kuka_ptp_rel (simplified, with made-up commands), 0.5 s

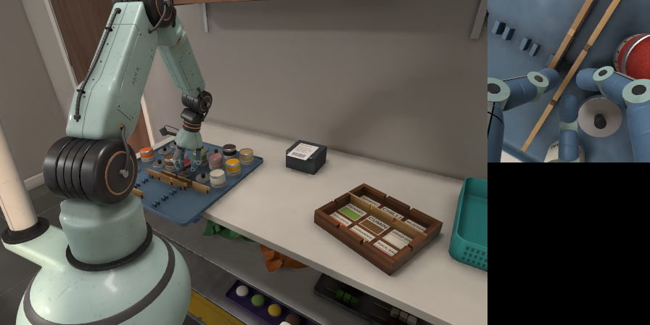R joints -10 35 110 23 42 1, 401 147 75, -21 24 -95, 96 -12 -25, 19, tips 0 -18 146, 14 8 146, -15 9 146. Torso joints 307. Base. Camera -316 -475 605, 77 41 -49, 44 -90 -6

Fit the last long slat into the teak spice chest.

PTP_REL {A1 -0.15, A2 3.95, A3 -1.09, A4 0.61, A5 -2.18, A6 -1.35}
GRIP(11.3)
SET_thumb({thumb_x 0.0, thumb_y 3.9, thumb_z 0.0})
SET_index({index_x -4.3, index_y -2.1, index_z -0.1})
SET_middle({middle_x 3.2, middle_y -2.0, middle_z 0.0})
